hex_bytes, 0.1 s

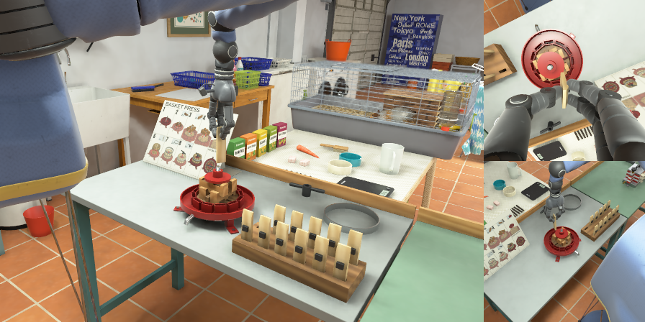R -55 342 1207, -3 100 4, -48 -5 88, 4, tips 0 -13 176, 15 13 178, -15 13 177. Base. Camera 1415, 1 34 94, 100 -4 0

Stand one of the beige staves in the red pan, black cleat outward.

8278738EA7F77FD910FFF800800800800800800800800800800800800
